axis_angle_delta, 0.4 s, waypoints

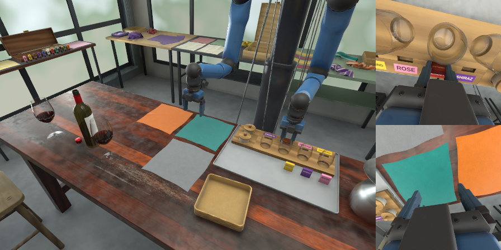R 450 -250 125, 0 0 -100, 0 -100 0, 94. L 303 213 44, 0 0 -100, 10 -99 0, 35. Base. Camera 1229 299 724, -65 -49 -59, -60 80 -1

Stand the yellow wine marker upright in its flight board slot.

right position: 0.0 0.0 0.0
left position: 0.0 0.0 0.3; gripper: 4.8
